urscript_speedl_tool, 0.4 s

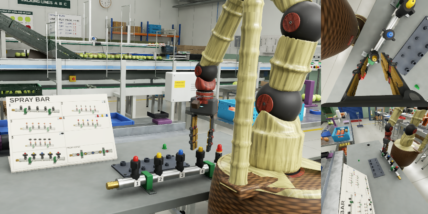R 168 355 1188, 0 100 0, -89 0 45, 44. Base. Camera 1337, 1 18 98, 100 -4 0

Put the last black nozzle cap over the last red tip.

speedl(in_tool([-0.137, -0.037, -0.088, 0.01, 0.00, -0.32]), a=5)
rq_move(162)
set_base([0.000, 0.000, 0.000])
